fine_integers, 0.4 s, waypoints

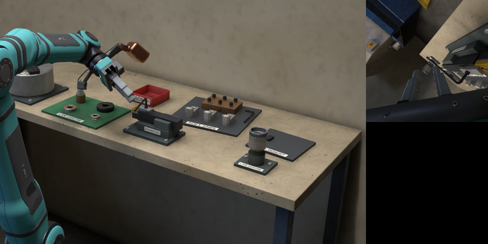R 387 128 1003, 41 -78 -47, 31 60 -74, 26. Base. Camera -114 -1484 1679, 35 84 -41, 93 -38 2
38715,12840,100319,1206,23159,-12024,2600,0,0,0

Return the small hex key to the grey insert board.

38826,13570,98243,-5264,19189,-15342,2600,48,-39,6
